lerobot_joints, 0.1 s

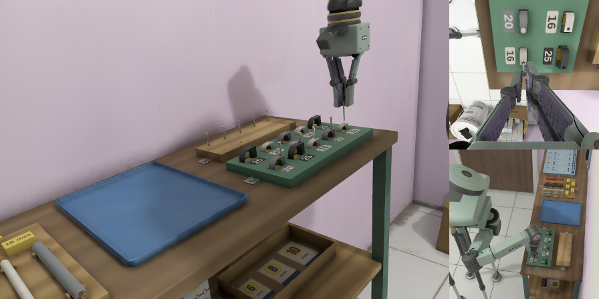R joints 95 108 -65 123 -61 100 -56, 534 -166 85, 0 0 -100, 100 1 0, 5. Torso joints 557. Base. Camera 150 525 268, 71 -62 -33, -68 -72 -13
{"j1.pos": 95.1, "j2.pos": 107.8, "j3.pos": -64.6, "j4.pos": 122.9, "j5.pos": -60.8, "j6.pos": 100.2, "j7.pos": -55.9, "grip.pos": 4, "t1.pos": 557.0, "forward.pos": 0.0, "left.pos": 0.0, "turn_left.pos": 0.0}

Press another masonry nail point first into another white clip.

{"j1.pos": 95.2, "j2.pos": 107.3, "j3.pos": -65.3, "j4.pos": 123.5, "j5.pos": -61.6, "j6.pos": 99.7, "j7.pos": -55.7, "grip.pos": 0, "t1.pos": 557.0, "forward.pos": -0.1, "left.pos": -0.1, "turn_left.pos": 0.0}
